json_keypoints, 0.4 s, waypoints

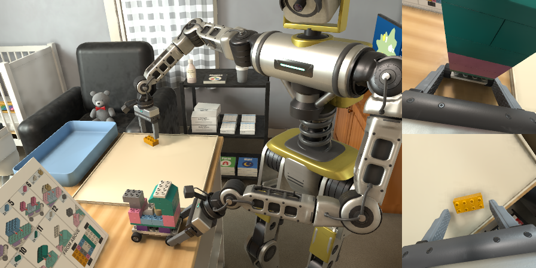R 224 -607 58, 0 0 -100, 10 -99 0, 78. L 437 -107 22, 51 -57 -64, -75 -66 0, 89. Base. Camera 787 502 686, -53 -71 -47, -78 62 -6
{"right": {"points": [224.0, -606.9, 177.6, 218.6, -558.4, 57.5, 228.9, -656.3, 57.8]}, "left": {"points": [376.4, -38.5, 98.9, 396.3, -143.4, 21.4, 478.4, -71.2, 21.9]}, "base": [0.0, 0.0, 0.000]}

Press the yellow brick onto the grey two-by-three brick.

{"right": {"points": [224.0, -606.7, 147.0, 218.5, -558.1, 26.9, 228.8, -656.0, 27.1]}, "left": {"points": [377.4, -38.6, 97.4, 404.3, -136.8, 19.6, 471.9, -77.4, 20.0]}}
